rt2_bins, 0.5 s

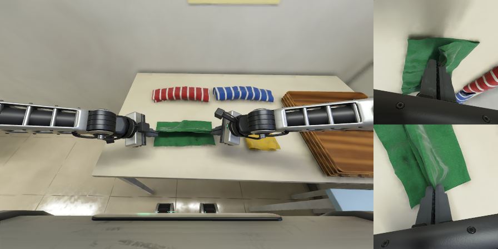R 392 -115 51, 37 41 -83, 93 -19 32, 2. L 380 134 55, 35 -43 -83, 94 13 33, 2. Base. Head 0 54. Camera 113 0 494, 58 0 -81, 0 -100 0

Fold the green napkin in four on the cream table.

0 117 128 115 133 121 124 255 116 129 114 122 121 131 253 128 128 128 128 128
